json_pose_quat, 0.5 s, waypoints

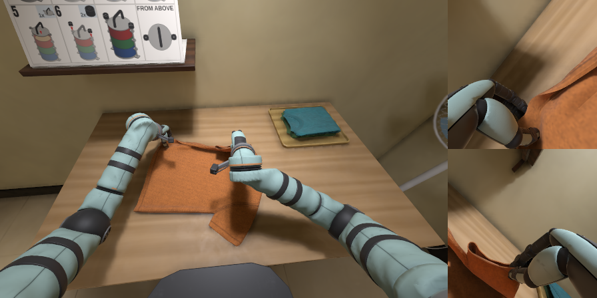R 530 -86 885, 45 -5 -89, 89 -10 45, 0, tips 14 33 105, 18 41 105, 4 40 106. L 643 179 793, 0 0 -100, -99 11 0, 21, tips 12 -21 104, 18 -54 106, 4 -55 105. Base. Head -5 42. Camera 157 -7 1333, 62 -7 -78, -9 -100 1
{"right": {"position": [0.530, -0.086, 0.885], "rotation": [0.173, 0.724, 0.650, 0.155], "gripper": 0.000, "thumb": [0.014, 0.033, 0.105], "index": [0.018, 0.041, 0.105], "middle": [0.004, 0.040, 0.106]}, "left": {"position": [0.643, 0.179, 0.793], "rotation": [0.001, 0.666, -0.746, -0.002], "gripper": 0.021, "thumb": [0.012, -0.021, 0.104], "index": [0.018, -0.054, 0.106], "middle": [0.004, -0.055, 0.105]}, "base": [0.000, 0.000, 0.000], "head": [-0.088, 0.733]}

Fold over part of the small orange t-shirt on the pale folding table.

{"right": {"thumb": [0.014, 0.045, 0.100], "index": [0.017, 0.035, 0.103], "middle": [0.004, 0.034, 0.103]}, "left": {"position": [0.639, 0.179, 0.792], "rotation": [0.001, 0.666, -0.746, -0.001], "gripper": 0.003, "thumb": [0.013, -0.029, 0.105], "index": [0.018, -0.042, 0.106], "middle": [0.004, -0.045, 0.105]}, "head": [-0.083, 0.724]}
